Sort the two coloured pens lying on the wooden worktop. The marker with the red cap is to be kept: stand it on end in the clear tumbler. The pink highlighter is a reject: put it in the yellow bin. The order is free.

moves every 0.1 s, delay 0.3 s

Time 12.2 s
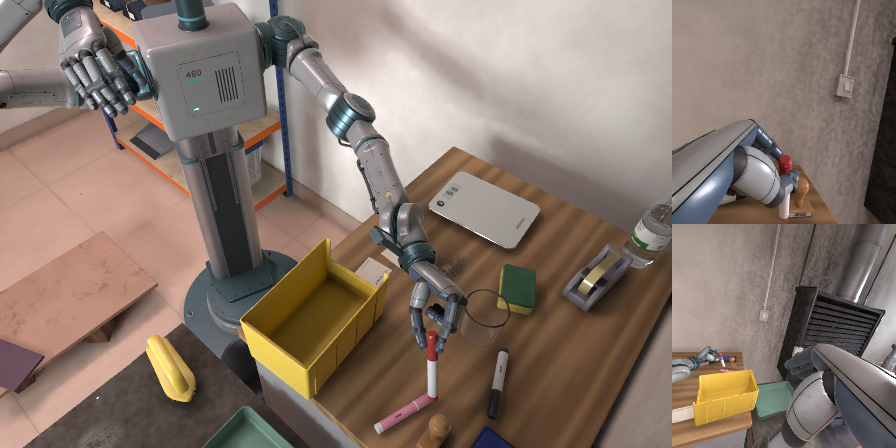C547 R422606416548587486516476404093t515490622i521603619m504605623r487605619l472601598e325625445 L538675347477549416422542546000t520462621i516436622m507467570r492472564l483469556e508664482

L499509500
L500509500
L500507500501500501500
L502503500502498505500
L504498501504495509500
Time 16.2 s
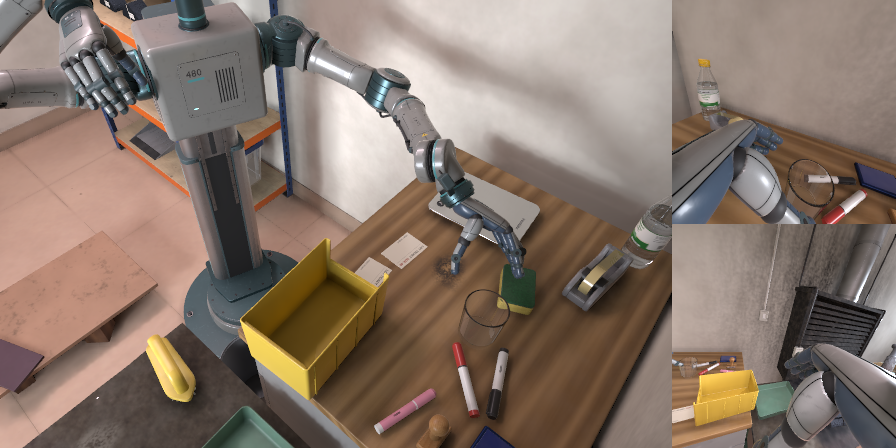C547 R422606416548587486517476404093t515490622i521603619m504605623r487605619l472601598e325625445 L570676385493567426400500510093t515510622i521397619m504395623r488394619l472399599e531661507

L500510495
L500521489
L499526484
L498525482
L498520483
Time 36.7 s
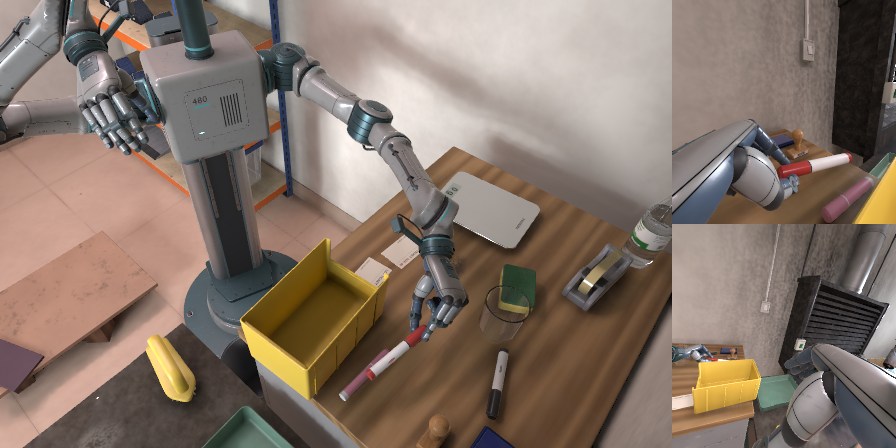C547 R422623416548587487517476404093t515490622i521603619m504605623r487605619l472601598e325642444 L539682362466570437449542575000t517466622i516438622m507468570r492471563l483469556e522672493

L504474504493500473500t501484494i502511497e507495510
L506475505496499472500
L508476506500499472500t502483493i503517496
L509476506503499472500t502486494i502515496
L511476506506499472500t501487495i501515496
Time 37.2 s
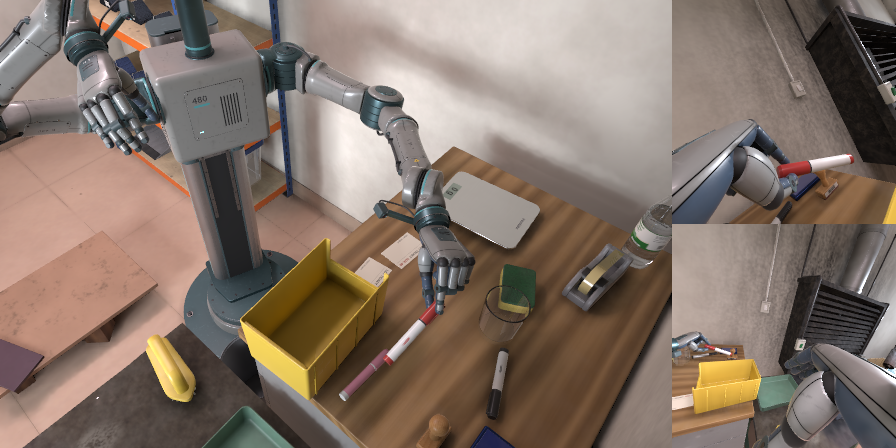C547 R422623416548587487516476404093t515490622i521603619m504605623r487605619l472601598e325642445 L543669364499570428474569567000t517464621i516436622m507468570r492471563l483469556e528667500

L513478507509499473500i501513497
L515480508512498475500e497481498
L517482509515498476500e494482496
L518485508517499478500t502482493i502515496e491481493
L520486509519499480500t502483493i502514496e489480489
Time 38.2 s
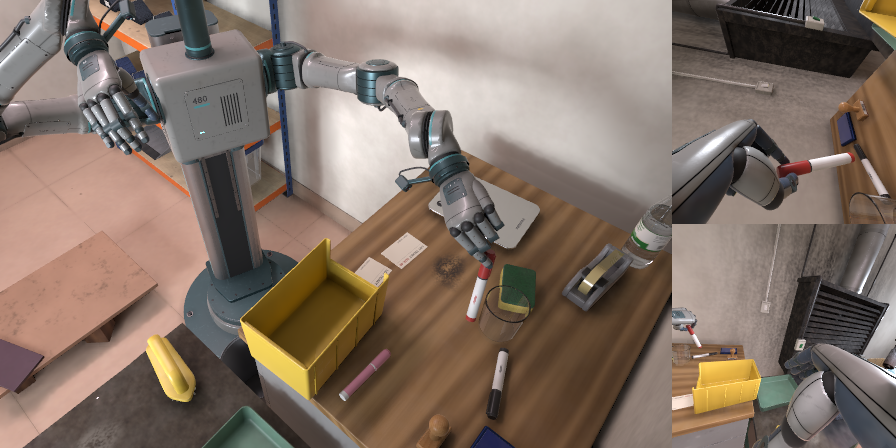C547 R422623416548587486516476404093t515490622i521603619m504605623r487605619l472601598e325642444 L563649375564569466523525594000t517464621i518437623m507468570r492471563l483469556e521648494

L524503513t503475487i504526491
L518508509t502483493i503517496
L510507504t501487495i502513497
hold
L500500500
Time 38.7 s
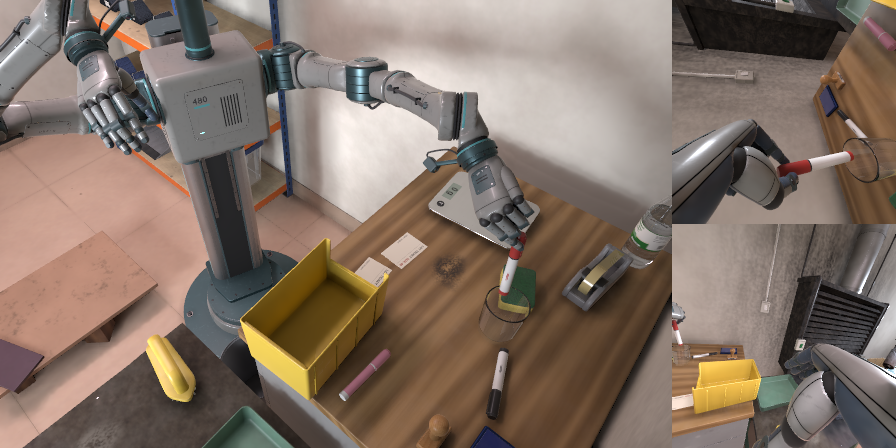C547 R422623416548587486517476404093t515490622i521603619m504605623r487605619l472601598e325642444 L575650381568569474524514596000t518463621i516437622m507468570r492471563l483469556e518646491

hold
L500502500
L500514498
L500528496
L500537495e511518505
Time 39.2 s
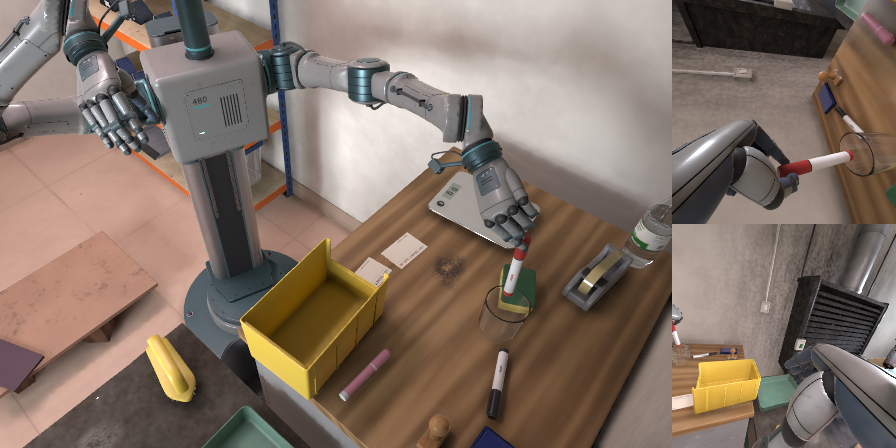C547 R422623416548587486516476404093t515490622i521603619m504605623r487605619l472601598e325642444 L576651381568569473524514596000t518465622i516437622m507468570r492471563l483469556e518646491

L500539495e509519504
L500535496e506516503
L499529496
L499522497
L499517498
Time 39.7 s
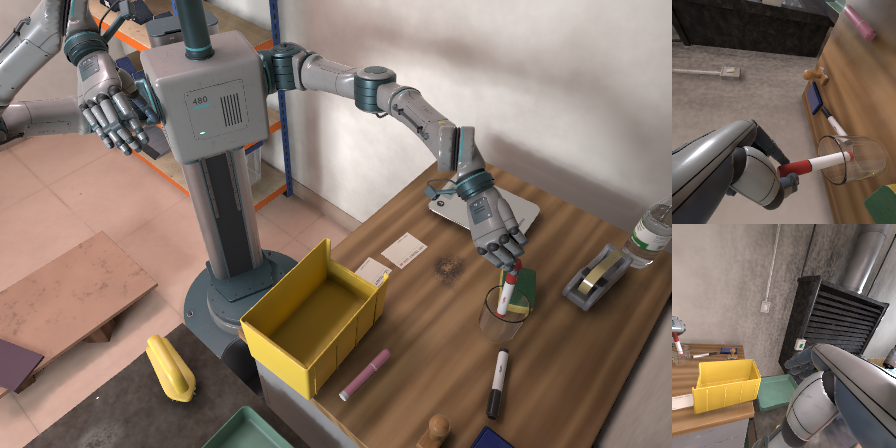C547 R422623416548587487517476404093t515490622i521603619m504605623r487605619l472601598e325642444 L576668379568569474523514596000t518465622i516437622m507468570r492471563l483469556e523654494

L500510499
hold
Lt502483493i503516496
Lt502480491i503519495
Lt502483493i502516496
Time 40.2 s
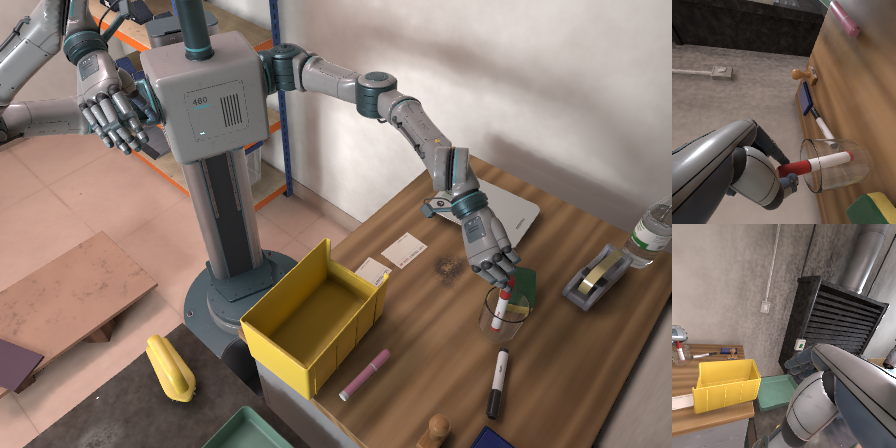C547 R422623417548587486516476404093t515490622i521603619m504605623r487605619l472601598e325642444 L575675378568568473523515596000t517464621i516437622m507468570r492471563l483469556e523657494

L501503500t501494498i501505499r500500499
L501502500t500501500i500499500r500500499l500500499
Lt500503500i499497500r499500500l499500500
L501501499t500505500i499495501r499500500l500500501
Lt500513500i500489500m500499508r500499507l500500502
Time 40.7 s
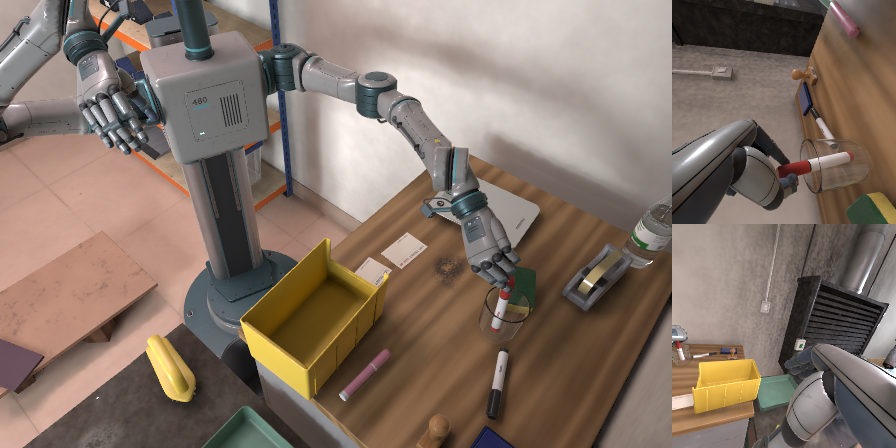C547 R422623416548587486516476404093t515490622i521603619m504605623r487605619l472601598e325642444 L575675378568569473523514596000t516466622i516436622m507468570r492471563l483469556e523657494

L499497500t499511500i500492500m500499507r500499506l500500506
L495490502t499507500m499498511l500500507
L490482504m499498506r499499508l500500510
L484476506t499500500m499498505r500499503l501500506
L480473508m500499503r500499503l500499503e507490511
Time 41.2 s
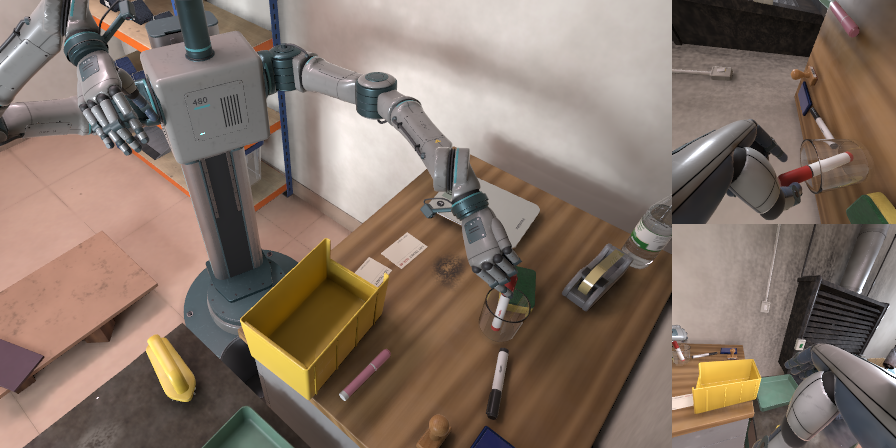C547 R422623416548587487516476404093t515490622i521603619m504605623r487605619l472601598e325642444 L575674378568569474523514596016t516478622i515427623m507467578r492470569l482469561e523656494

L480476508m500499503r500499503l500499502
L484482507i500501500m500499503
L491491503m500499503l500499504
Lr500500501
L500501500r500500501
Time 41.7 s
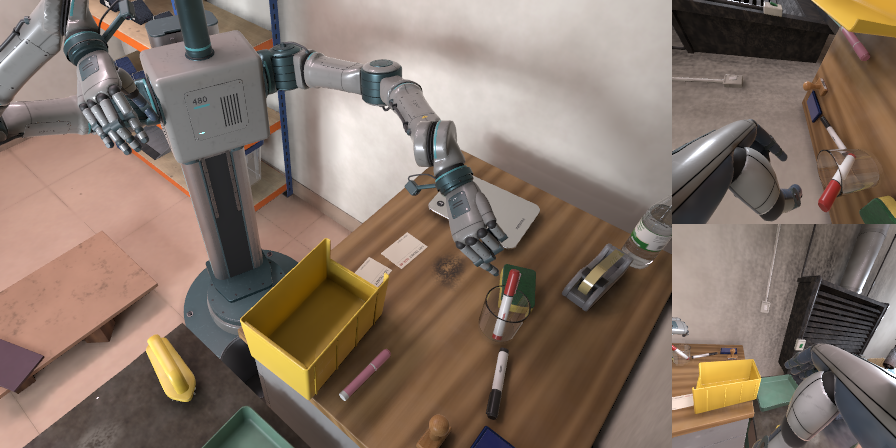C547 R422623416548587486517476404093t515490622i521603619m504605623r487605619l472601598e325642444 L565661382568568473524514596018t515478622i515427623m506464585r492469577l482468568e527651500

hold
Lm500500501
L498499499t500497500i500502500
L490494494497500502500t500493499i500505500m500500499r500500499l501500500
L481490489492500504500t500498500i500502500m500499500l500500501
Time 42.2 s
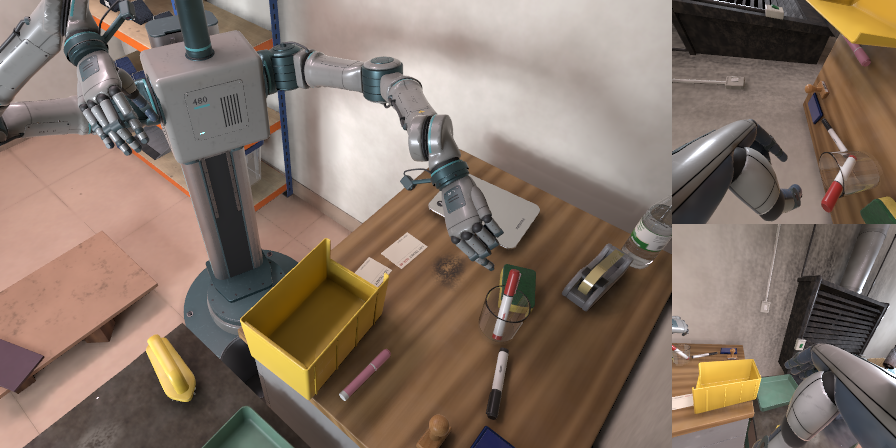C547 R422623416548587486516476404093t515490622i521603619m504605623r487605619l472601598e325642444 L565661382568569474523514596017t515478622i515427623m506464586r492469578l482468570e527650500

L477491488486501507500t501492498i501506499m500500499r500501498l501500500
L478496489481501511500t500502500i500498500m500500501r499500500l500500501e509510511
L480502490478501515500t500495499i500505500m500501499r500501498l501500499e511517512
L482507491478501518500t501491497i501510498m500502496r500501496l501501497e510519510
L484510491480501521500t501488497i501513498l502501496e508520508
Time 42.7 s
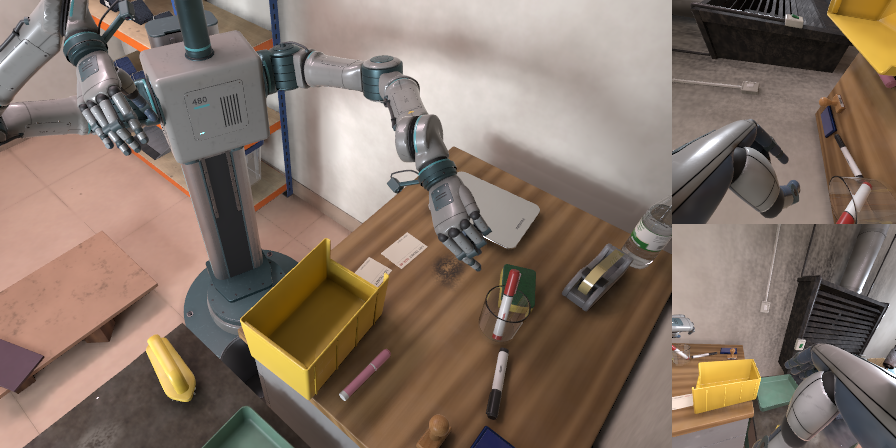C547 R422623416548587486517476404093t515490622i521603619m504605623r487605619l472601598e325642444 L554657376558569457520539590010t515472621i516431622m506464586r491469578l482468570e528651502

L484513492482502522500t499507502i499493501m500499502r500499501l500499502e506525504
L486515493485501524500r500499503l500499502
L488518493488501525500t499511503
L489517493490501526500l500499502
L490519493493501527500
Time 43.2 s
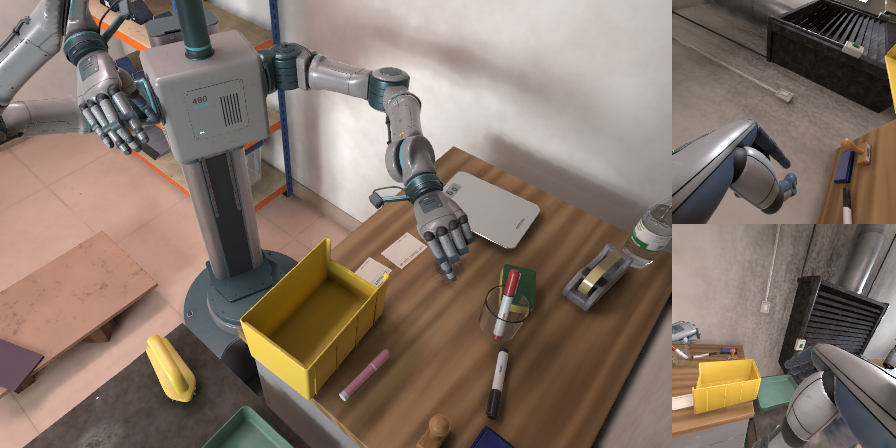C547 R422623416548587486516476404093t515490622i521603619m504605623r487605619l472601598e325642444 L545663371529569434498570572011t515473622i515431623m506464586r492469578l482468569e532663505

L491520493496501527500
L492520494499501527500
L493520494502501528500
L492520494505501527500e495501491
L492520493508501526500e492502488
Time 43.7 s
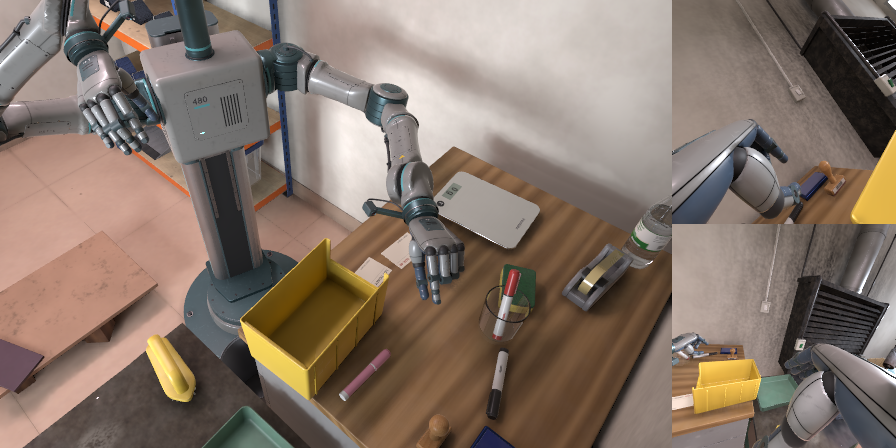C547 R422623416548587486516476404093t515490622i521603619m504605623r487605619l472601598e325642444 L539674367492569428464566566014t515476622i515429623m506464587r492468578l482467570e530671504

L493520493511501525500
L493520493513501524500
L493519494514501521500
L493520494514501517500
L492521494513501514500
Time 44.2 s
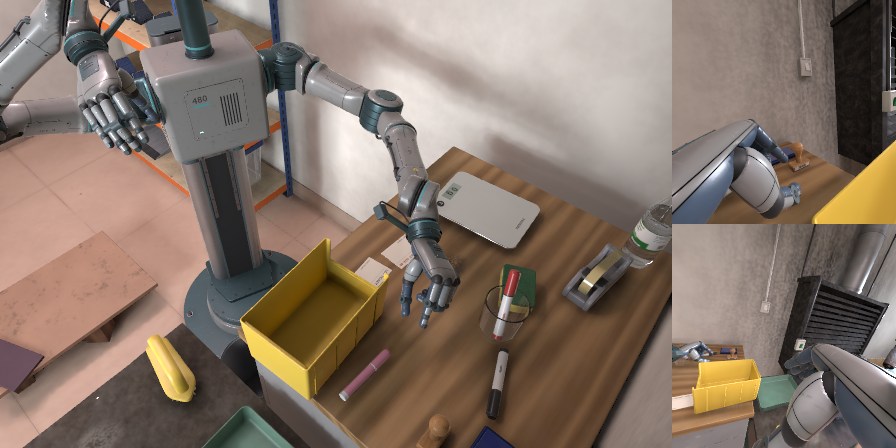C547 R422623416548587486516476404093t515490622i521603619m504605623r487605619l472601598e325642444 L533685364458569441442529576014t515476622i515429623m506464587r492468578l482467570e526671497

L491521494509500509500
L492519495506500505500
L496512497
L499504499
hold
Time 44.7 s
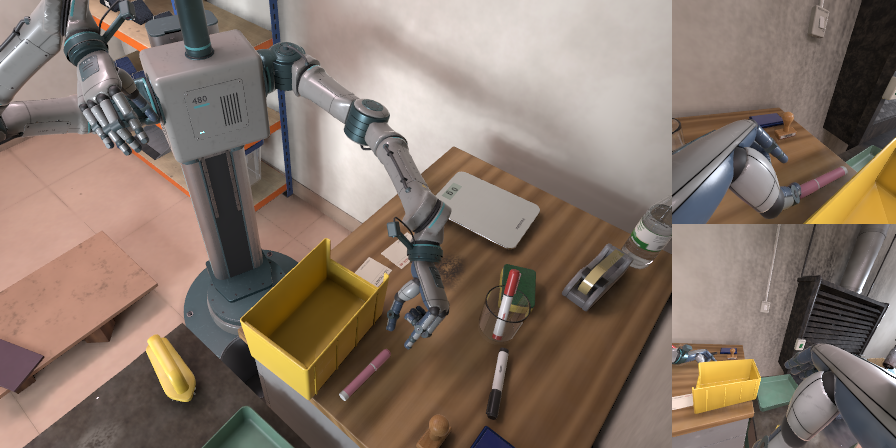C547 R422623416548587486516476404093t515490622i521603619m504605623r487605619l472601598e325642445 L529695361444568453440505580014t515476622i515429623m506464587r492468578l482467570e517671487

L500500500
L499501499t500501500i500499500
L494506496500501500500
L489512493499502499500
L488515492
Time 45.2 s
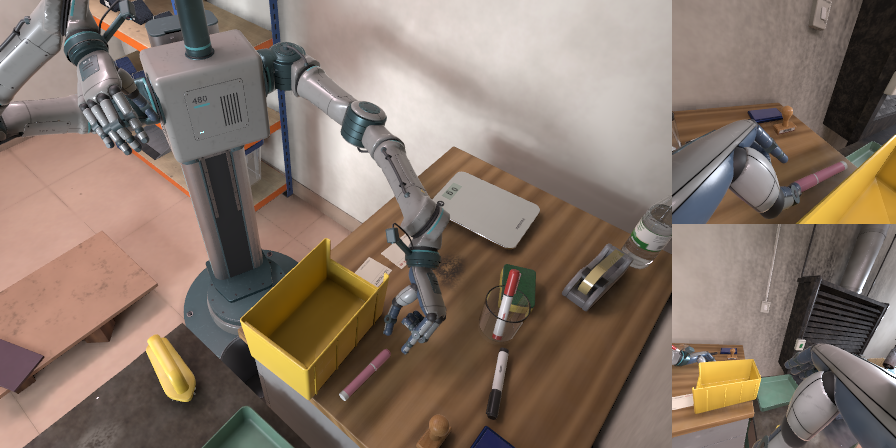C547 R422623416548587486517476404093t515490622i521603619m504605623r487605619l472601598e325642445 L528696361444568454440504580014t515476622i515429623m506464587r492468578l482467570e516671486

L491515493
L494513495
L496511497500501500500
L497508497
L497507498
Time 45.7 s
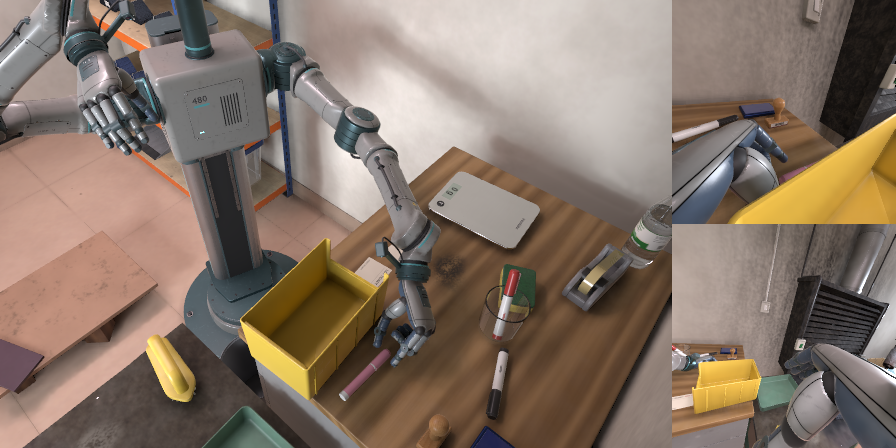C547 R422623416548587486516476404093t515490622i521603619m504605623r487605619l472601598e325642445 L524703358443569454441505581015t515476622i515429623m506464587r492468578l482467570e512674483

hold
L500505499
hold
Lt497502501
L499503499t497497500i501509499
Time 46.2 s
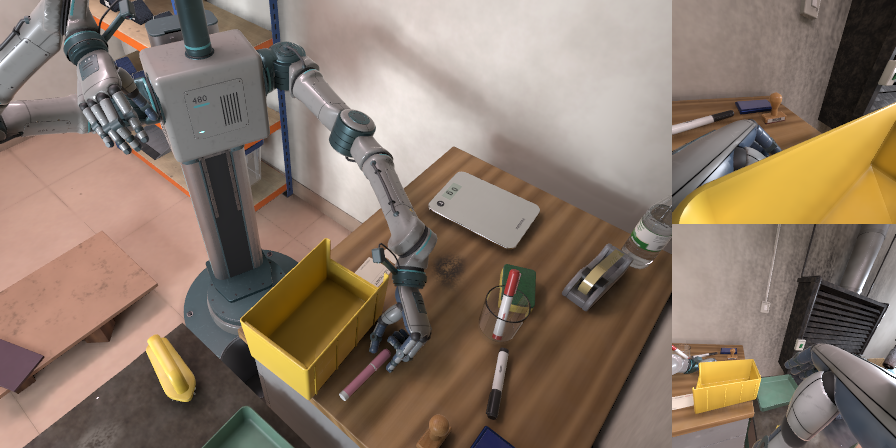C547 R422623417548587486516476404093t515490622i521603619m504605623r487605619l472601598e325642444 L523705357443568455442505581014t518475622i515429623m506464587r492468578l482467570e509674481

L499502499t497496500
L500501499
Lt498496500i500501500
L501501499t498496500
Lt498496500i499500500
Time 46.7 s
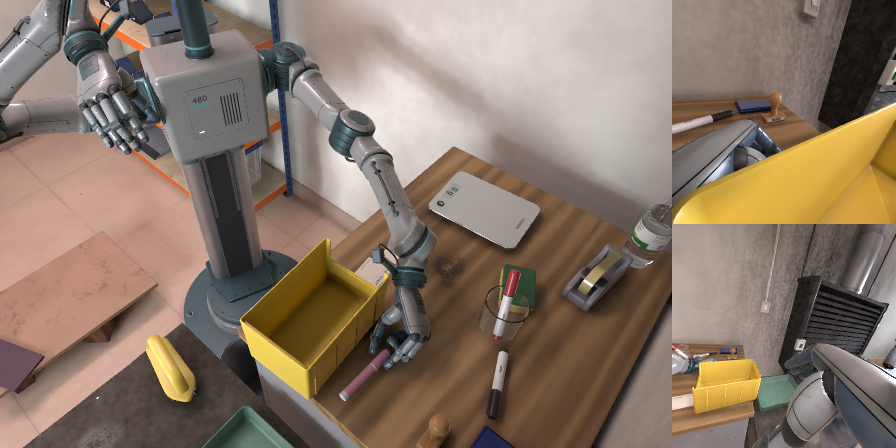C547 R422623416548587486516476404093t515490622i521603619m504605623r487605619l472601598e325642445 L522705357443568455442505581007t517473622i516437622m506464587r492468578l482467570e509674481

Lt498495500i500504499
Lt498495500
Lt498495500
Lt498493498i500501500m500500499r500500499
L500501500t500483493i502512497m500501496r500501496l501501497
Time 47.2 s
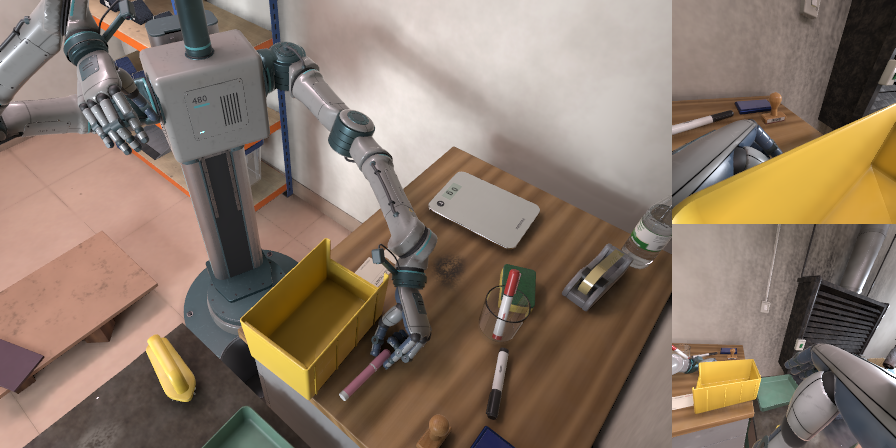C547 R422623416548587486517476404093t515490622i521603619m504605623r487605619l472601598e325642445 L522705357443568455442505581003t517469622i516439622m506464587r492468578l482467570e509674481

L500500500t501474487i504524492m500502496
Lt501482492i503520494m500502496r500501496l502501496
Lt500493497i501512497m500502496r500501496l502500496
Lm500502496r500501496l502500496
Lm500501496r500501496l501501496
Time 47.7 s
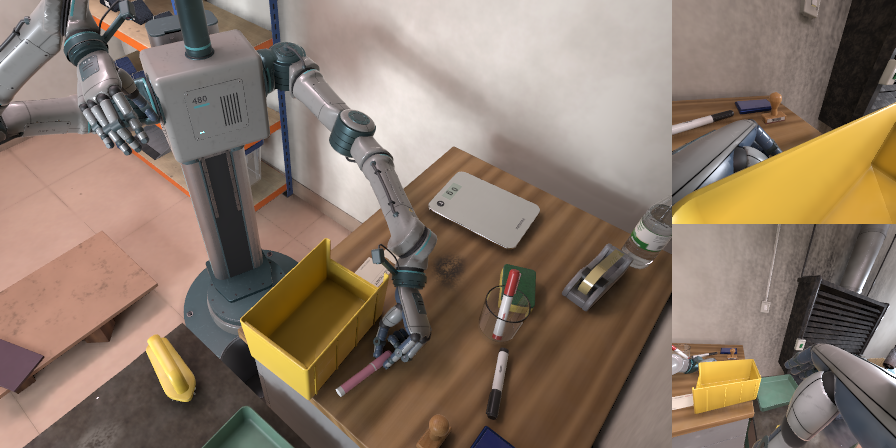C547 R422623416548587486517476404093t515490622i521603619m504605623r487605619l472601598e325642445 L522705357443569455442505581000t516463621i516437622m507466582r492469575l483469566e510674481

Lt501488497i502514497m500501496r500501496l500501496
Lm500501496r500501496l500501496
L500499500m500501496r500501496
L500492500t502487495i502512497m500501496r500501496l501500497e501501502
L500484499t502486495m500500496r500500496
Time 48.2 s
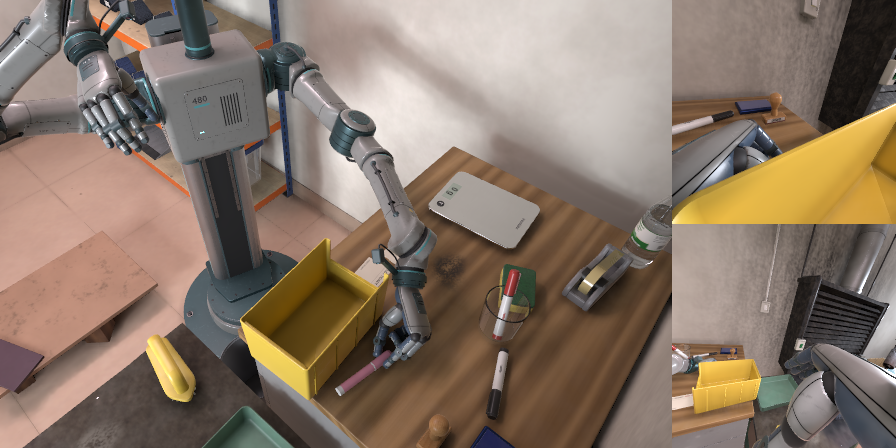C547 R422623416548587486517476404093t515490622i521603619m504605623r487605619l472601598e325642445 L522705357443569455442505581000t516465622i516439622m507467577r492471570l483470560e510674481

L500475500
L500466500
L500458500500499499500i501511497m500500498r500500497l500499500
L499452500500498498500
L499446501500494494500
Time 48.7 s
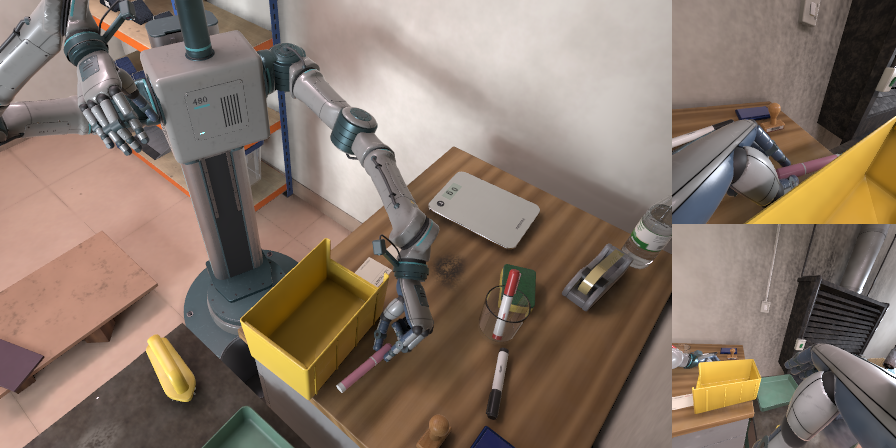C547 R422623416548587487517476404093t515490622i521603619m504605623r487605619l472601598e325642444 L523694357443569455442505581000t516466622i516440622m507468572r492471566l484470557e511670482

L497443503501490489500e508472507
L494442505502488486500t503484494i502512497e503467507
L491441507504487485500t503481492i502515495e494462503
L487444511506488485500t503478491i503518494e488462501
L482448515507489485500t503476489i504522492e484465499
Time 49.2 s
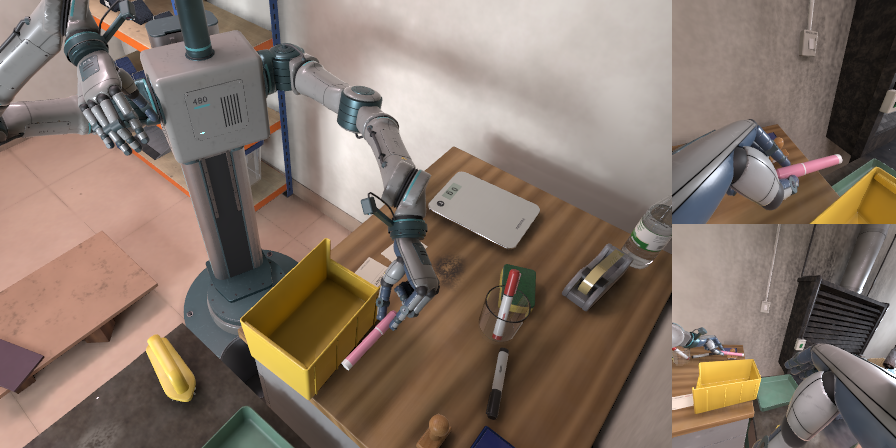C547 R422623416548587486517476404093t515490622i521603619m504605623r487605619l472601598e325642444 L522666358460576449433513573000t516466622i516440622m507468570r492472564l483469556e513655484

L475459523508490486500t504475488i505525491
L470474530509491489500t504472487i505528489
L472494531508493492500
L476512527506496495500t503473487e512495513
L483524518e514504509
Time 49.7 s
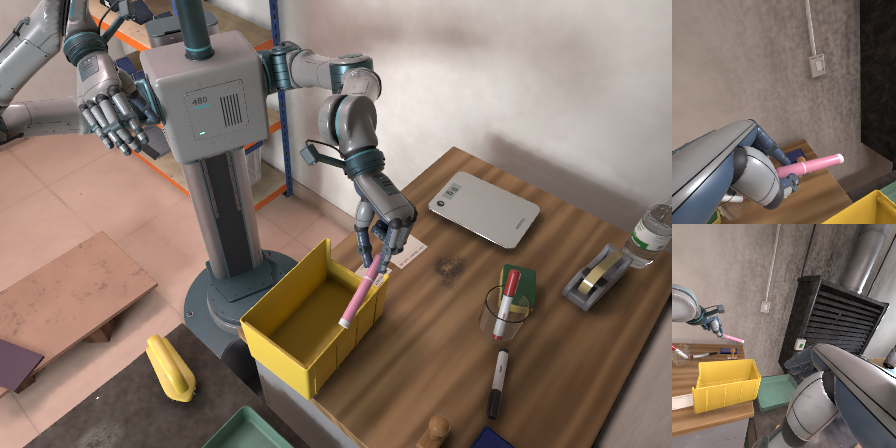C547 R422623416548587487517476404093t515490622i521603619m504605623r487605619l472601598e325642444 L512643368491589455424523561000t517464622i516439622m507468570r492472564l483469556e509637487

L489528510e512507506
L494527505e509508504
L497522503t502481491i503521493e506507502
L498512502501500500500t501489496i502512497
L500504501501500500500
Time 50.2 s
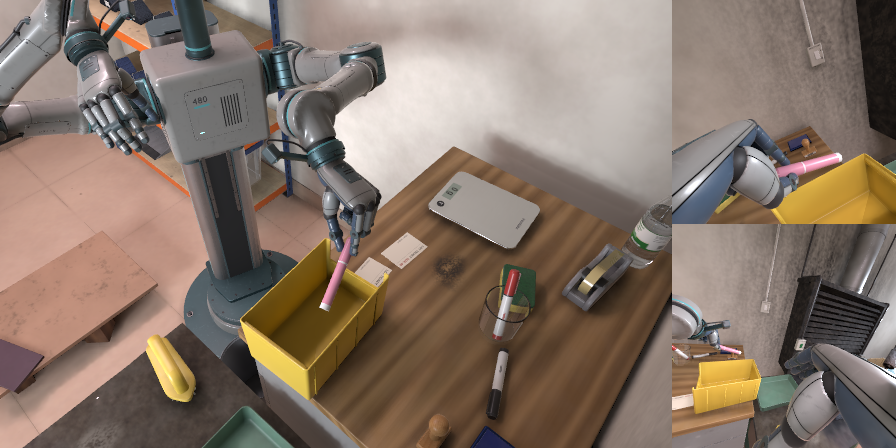C547 R422623416548587487517476404093t515490622i521603619m504605623r487605619l472601598e325642444 L504653377497591459423524559000t517464622i516439622m507468570r492472564l483469556e515638492

hold
hold
L496513500
L493528500
L495541500e508515501
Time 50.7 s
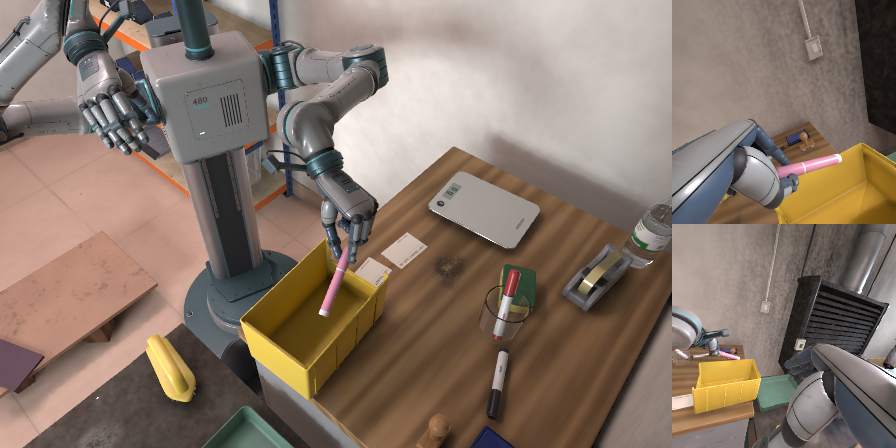C547 R422623416548587486516476404093t515490622i521603619m504605623r487605619l472601598e325642444 L503656378497592460423523560000t517465622i516438622m507468570r492472564l483469556e516639492

L498546500e509519500
L500546500e507517500
L500541501e506515501
L499533501e504513500
L500526500
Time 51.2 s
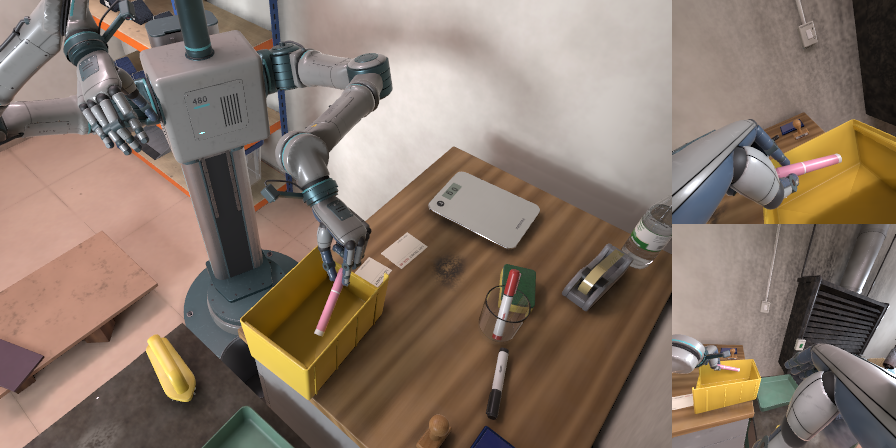C547 R422623416548587487517476404093t515490622i521603619m504605623r487605619l472601598e325642444 L502677378497592460423523559000t517465622i516438622m507468570r492472564l483469556e519646492

L501521500
L502518501
L504515502
L506513502
L504508501
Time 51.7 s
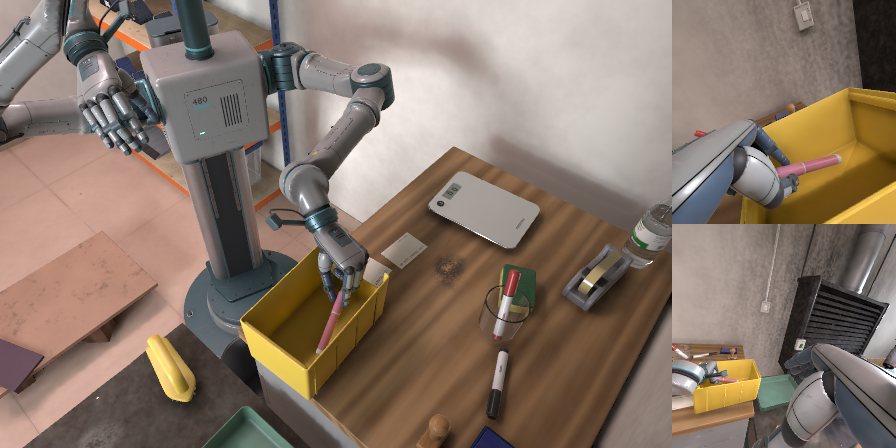C547 R422623416548587487516476404093t515490622i521603619m504605623r487605619l472601598e325642444 L502691378497592460423523559000t517465622i516438622m507468570r492472564l483469556e521651492

hold
L500500500
hold
Lt501491497i501510498
L500499500t500497499i500503499r500500499
L500498500t500501500i500499500r500501500l501500500
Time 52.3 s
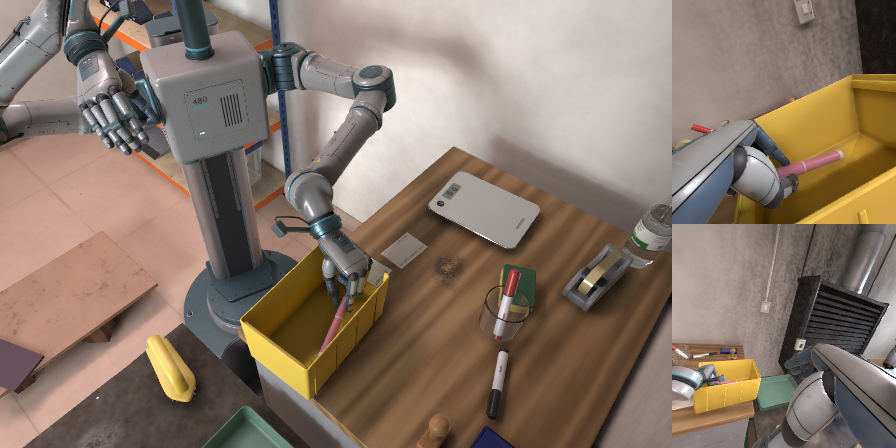C547 R422623416548587486516476404093t515490622i521603619m504605623r487605619l472601598e325642444 L503694378497592460423523559000t517465622i516438622m507468570r492472564l483469556e522652493

Lt500503500i500496501r499500500l500500499
L500497500t500504500i499495501r500500499l499500500
L500491500t499512499i499488500m500499507r500499505l500501505
L500482500i500492500l500500507e500496501
L500471500t499507500i500495500m500497511r499497507l500499508e499492501
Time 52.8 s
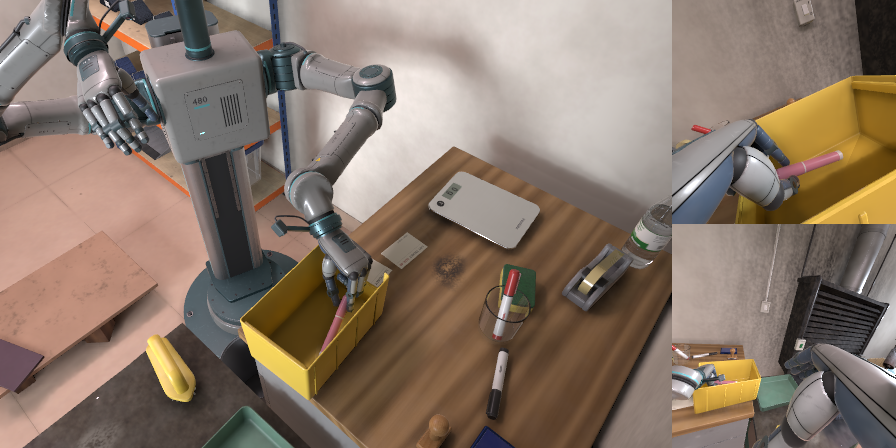C547 R422623416548587486517476404093t515490622i521603619m504605623r487605619l472601598e325642444 L504694379497592460423523559002t517468622i516435623m507468570r492472564l483469556e522652493

L500462501t499502500m500498506r499498507l500500505e498487502
L499453503m500498505r499499506l500500506e497482504
L499452506498500500500m500499503r500500505l500500505e498482505
L498463511491500501500m500499503r500499503e509490516
L498478516483500502500m499499503l500499502
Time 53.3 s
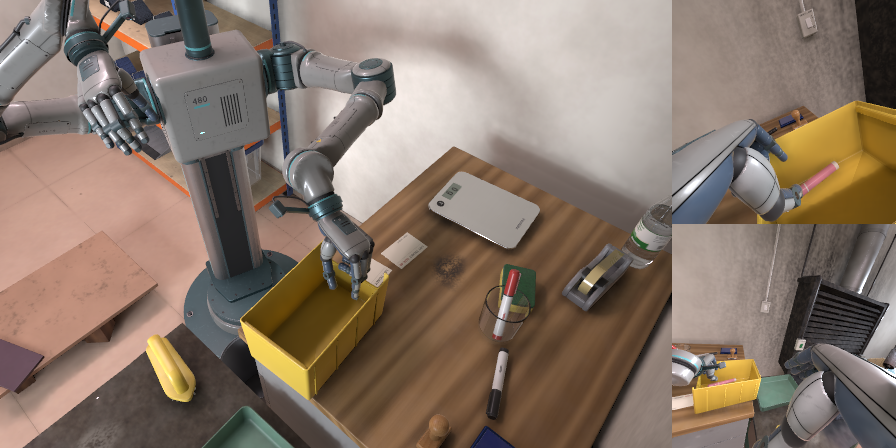C547 R422623416548587487516476404093t515490622i521603619m504605623r487605619l472601598e325642444 L503674379497591459423523559017t515478622i515427623m507465582r491469576l483469566e521646494

L498487517481500502500m499499503l500499502
L497491515483500502500l500499502
L497493512487501502500
L497494510491501501500m500500501
L498496506
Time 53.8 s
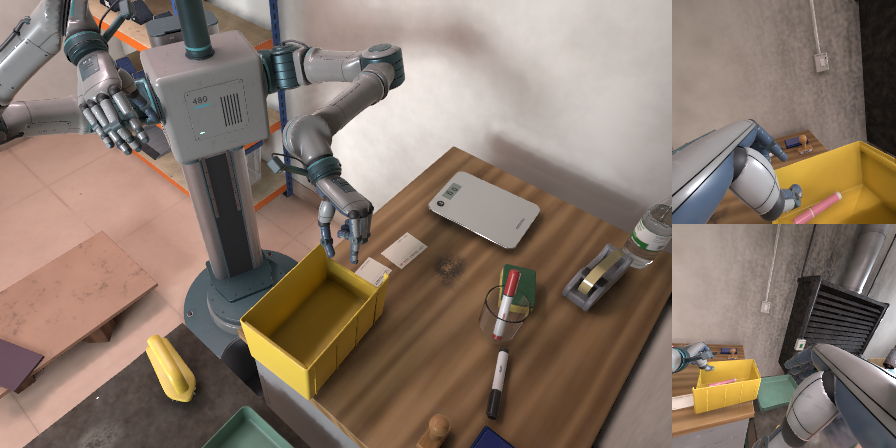C547 R422623416548587487517476404093t515490622i521603619m504605623r487605619l472601598e325642444 L502663386495578437422536551018t515478622i515427623m506464586r491468578l482468569e528645505

hold
L500500500500500501500
hold
hold
hold
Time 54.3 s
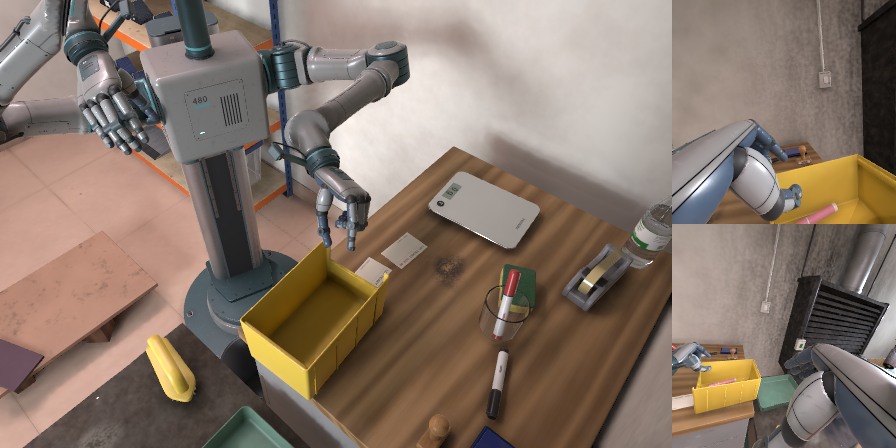C547 R422623416548587487516476404093t515490622i521603619m504605623r487605619l472601598e325642444 L501661389493572431422539549018t515478622i515427623m506464587r491468578l482468570e530646508

hold
hold
hold
hold
hold
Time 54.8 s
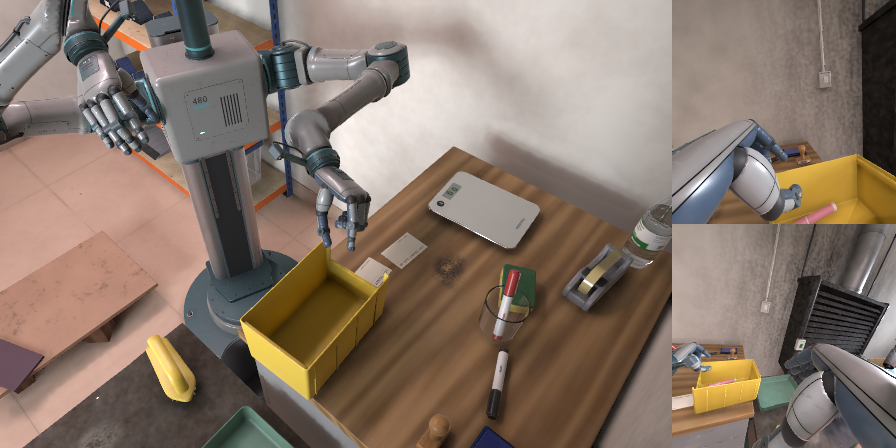C547 R422623416548587486517476404093t515490622i521603619m504605623r487605619l472601598e325642444 L501661389493572431422539549018t515478622i515427623m506464587r491468578l482468570e530646508

hold
hold
hold
hold
hold
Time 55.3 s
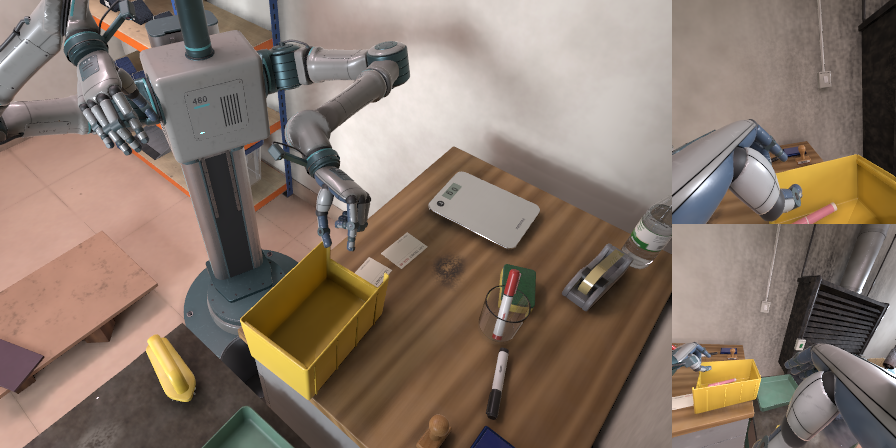C547 R422623416548587486517476404093t515490622i521603619m504605623r487605619l472601598e325642444 L501661389493572431422539549018t515478622i515427623m506464587r491468578l482468570e530646508

done
